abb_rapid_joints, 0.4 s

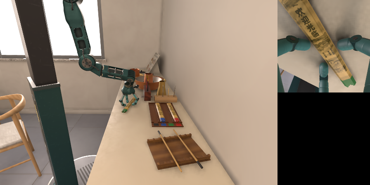R joints 29 1 76 40 -83 78, 364 -76 2, 0 0 -100, -42 -91 0, 52, tips 0 -34 139, 30 17 139, -29 17 139. Torso joints 833. Base. Camera -212 -864 460, 61 71 -35, 76 -65 1
MoveAbsJ [28.8,1.3,75.7,40.2,-82.5,78.5], vmax, fine, tool0;
g_MoveTo 52.2;
Set_thumb [0.0,-34.4,139.3];
Set_index [30.1,17.4,139.1];
Set_middle [-29.5,17.0,139.0];
Set_torso [832.6];
Set_base [0.0,0.0,0.0];

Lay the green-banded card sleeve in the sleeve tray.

MoveAbsJ [28.8,1.5,74.4,40.3,-81.7,77.9], vmax, fine, tool0;
g_MoveTo 44.8;
Set_thumb [0.0,-32.7,138.5];
Set_index [28.3,15.9,138.3];
Set_middle [-28.0,15.7,138.3];
Set_base [-0.1,0.0,0.0];
